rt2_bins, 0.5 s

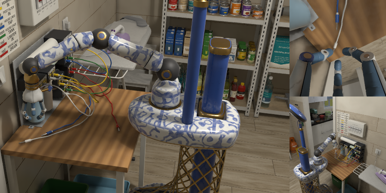R 634 227 141, 6 -1 -100, -45 89 -3, 27, tips 0 -21 146, 20 9 147, -18 11 147. Base. Camera -91 1597 1075, 14 -87 -48, -98 -18 4

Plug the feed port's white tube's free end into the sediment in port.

0 141 121 86 126 133 170 211 128 129 128 127 128 128 128 128 128 128 128 128
